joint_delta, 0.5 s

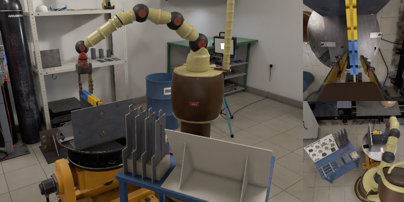R joints 63 48 17 57 0 57 -109, 379 -682 887, 0 -1 -100, 72 -69 0, 47. Torso joints 224. Base. Camera 1953 131 1439, -91 -22 -34, -23 97 -1

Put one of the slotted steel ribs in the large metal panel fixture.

R454439494532499534580477 B500500500
